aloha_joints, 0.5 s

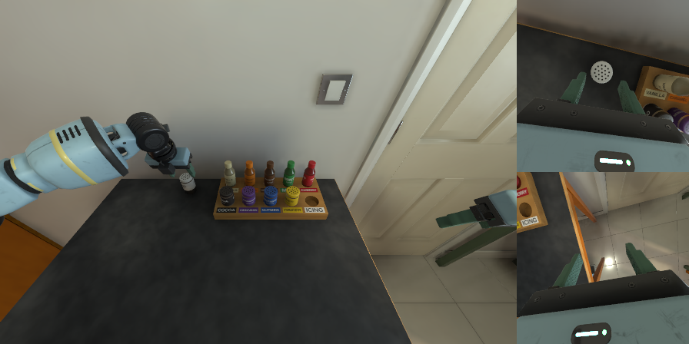R joints 104 97 -68 133 88 -82 36, 376 -427 1040, 34 1 -94, 0 -100 -1, 79. L joints 106 44 -82 92 70 -79 48, 613 260 957, 34 1 -94, 0 -100 0, 59. Torso joints 436. Base. Head 0 42. Camera 181 0 1354, 74 0 -67, 0 -100 0
[1.850, 0.776, -1.439, 1.608, 1.219, -1.383, 0.843, 0.54, 1.819, 1.692, -1.186, 2.313, 1.544, -1.436, 0.633, 0.72, 0.436, 0.000, 0.000, 0.000, 0.002, 0.734]

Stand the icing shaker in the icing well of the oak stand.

[1.796, 0.742, -1.450, 1.530, 1.184, -1.327, 0.812, 0.54, 1.818, 1.692, -1.187, 2.313, 1.543, -1.435, 0.633, 0.72, 0.436, 0.000, 0.000, 0.000, 0.003, 0.733]
